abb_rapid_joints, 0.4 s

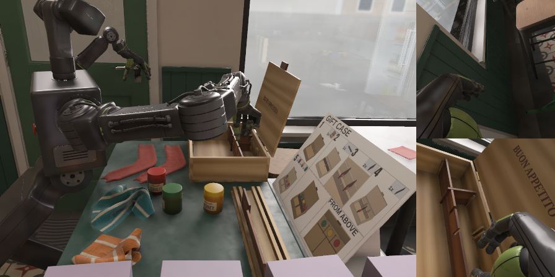R joints 111 49 -103 101 88 -56 27, 538 -166 955, -1 1 -100, 88 47 0, 28, tips 16 25 124, 24 69 125, 6 69 125, -10 40 66, -21 39 60. L joints -18 79 60 107 85 -96 8, 356 499 1029, 0 0 -100, -100 0 0, 96, tips 15 12 123, 21 -106 124, 4 -106 125, -13 -107 122, -28 -104 102. Torso joints 312. Base. Camera -16 -988 1347, 43 82 -38, 89 -45 4
T_ROB_R: MoveAbsJ [110.6,48.6,-103.0,100.6,88.3,-56.1,27.1], vmax, fine, tool0;
T_ROB_R: g_MoveTo 28.4;
T_ROB_R: Set_thumb [15.6,25.3,124.2];
T_ROB_R: Set_index [24.0,68.6,125.2];
T_ROB_R: Set_middle [6.0,68.7,125.2];
T_ROB_R: Set_ring [-10.0,40.2,65.6];
T_ROB_R: Set_little [-21.0,39.3,59.5];
T_ROB_L: MoveAbsJ [-17.7,79.0,59.8,107.4,85.4,-96.3,8.0], vmax, fine, tool0;
T_ROB_L: g_MoveTo 96.0;
T_ROB_L: Set_thumb [15.0,12.0,123.1];
T_ROB_L: Set_index [21.1,-105.6,124.2];
T_ROB_L: Set_middle [4.0,-106.2,125.3];
T_ROB_L: Set_ring [-12.5,-106.9,121.5];
T_ROB_L: Set_little [-28.1,-104.4,102.2];
Set_torso [312.2];
Set_base [0.0,0.0,0.0];

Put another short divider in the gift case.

T_ROB_R: MoveAbsJ [115.3,59.1,-106.0,110.7,81.1,-61.8,41.8], vmax, fine, tool0;
T_ROB_R: g_MoveTo 28.3;
T_ROB_R: Set_thumb [15.6,25.4,124.2];
T_ROB_R: Set_index [24.0,68.5,125.1];
T_ROB_R: Set_middle [6.1,68.7,125.3];
T_ROB_R: Set_ring [-10.0,40.1,65.6];
T_ROB_R: Set_little [-21.4,39.3,58.8];
T_ROB_L: MoveAbsJ [-17.7,79.1,59.8,107.4,85.4,-96.4,7.9], vmax, fine, tool0;
Set_base [-0.2,-0.2,0.0];
